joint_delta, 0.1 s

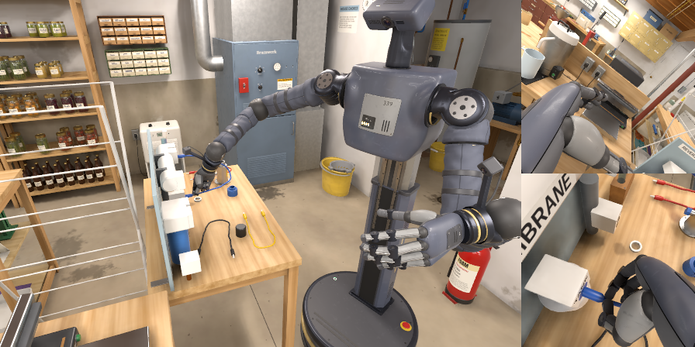R joints 35 65 -53 89 41 -75 151, 527 -506 126, 50 14 -86, -35 -87 -34, 0, tips 18 38 106, 19 52 108, 6 46 62, -10 43 56, -22 42 51. L joints 22 15 24 108 68 -74 37, 576 265 425, 29 -93 -24, -96 -28 -9, 96, tips 15 12 123, 21 -106 124, 4 -106 125, -13 -107 122, -28 -104 102. Torso joints 792. Base. Camera 1037 470 766, -59 -67 -45, -74 67 -1

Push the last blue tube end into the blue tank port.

R494506502512502499505501t503522484i505479483m500500500r500500500l500500500 L500500500502500500501500 B500500500
